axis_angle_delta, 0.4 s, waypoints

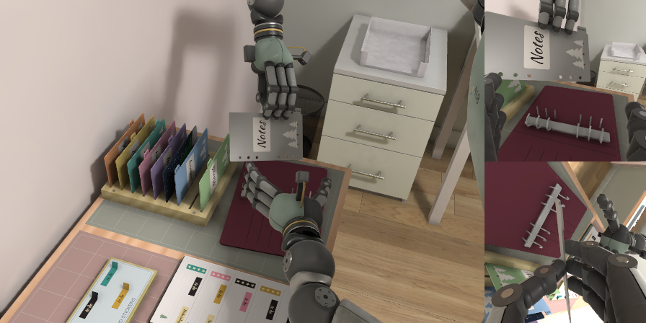R 442 -228 174, -25 65 -72, -56 50 66, 0, tips 0 -7 144, 23 7 146, 0 7 146, -23 7 146. L 387 -98 110, 26 -95 -16, -96 -25 -8, 126, tips 0 76 145, 23 -74 147, 0 -74 147, -23 -74 147. Base. Camera 352 633 747, 13 -76 -63, -98 -21 6

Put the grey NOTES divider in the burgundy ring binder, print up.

right position: -3.9 -2.8 -5.8; rotation: 0.54 0.50 -0.67 25.1; thumb: 0.0 1.3 -0.7; index: 0.0 -0.7 -0.3; middle: 0.0 -0.7 -0.3; ring: 0.0 -0.8 -0.3
left position: 0.0 0.0 0.0; rotation: -0.98 -0.08 0.16 0.1
base: 0.0 0.0 0.0
